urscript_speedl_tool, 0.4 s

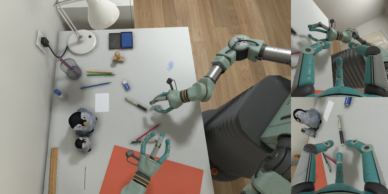R 68 895 255, -81 59 -6, 59 81 4, 37, tips 0 -26 147, 23 14 147, -23 13 147. L 76 740 71, 45 14 88, 6 -99 12, 54, tips 0 35 146, 30 -17 147, -30 -18 147. Camera 962, 2 95 31, 100 -2 0

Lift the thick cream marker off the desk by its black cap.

speedl(in_tool([0.008, -0.019, 0.108, 0.00, 0.00, 0.00]), a=5) # right
rq_move(201) # right
set_thumb([0.000, 0.000, 0.001]) # right
set_index([-0.005, -0.003, 0.000]) # right
set_middle([0.002, -0.002, 0.000]) # right
speedl(in_tool([0.000, 0.000, 0.000, 0.00, 0.00, 0.00]), a=5) # left
rq_move(158) # left
set_thumb([0.000, 0.000, 0.000]) # left
set_index([0.000, 0.000, 0.000]) # left
set_middle([0.000, 0.000, 0.000]) # left
